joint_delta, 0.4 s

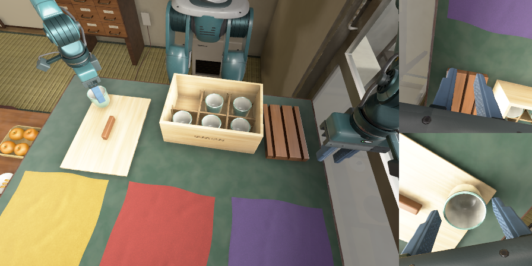R joints 80 65 -109 107 -104 65 -87, 397 -323 818, 0 -1 -100, -73 -69 1, 74. L joints 87 38 -96 58 -88 82 -161, 593 324 923, 0 0 -100, 0 -100 0, 26. Torso joints 416. Base. Camera 828 57 1342, -52 -5 -85, -12 99 2

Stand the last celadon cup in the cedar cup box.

R485486487481489474504500 L501500500501500501500500 T499 B500500500
